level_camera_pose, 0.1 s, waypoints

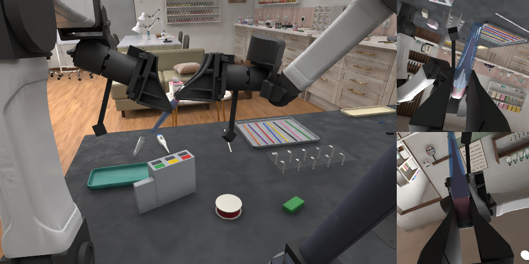R -44 168 529, -97 -12 -21, 23 -18 -96, 18. L -74 190 517, 88 44 17, -26 14 96, 22. Camera 367, -1 43 90, 100 3 0
R489542382403488479523482404018 L482547379588544517474514596022

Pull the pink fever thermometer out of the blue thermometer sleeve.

R489542382403487479523483404014 L482547379589543517475515596018
